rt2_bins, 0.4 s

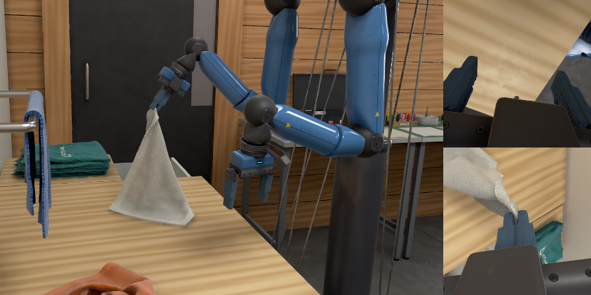R 466 -276 1130, 57 -3 -82, 82 0 57, 5. L 342 209 981, 4 -15 -99, -96 -28 0, 94. Base. Camera 790 1286 1384, -32 -92 -23, -95 32 4

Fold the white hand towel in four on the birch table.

0 128 152 128 128 128 128 255 128 128 128 128 128 128 2 127 103 128
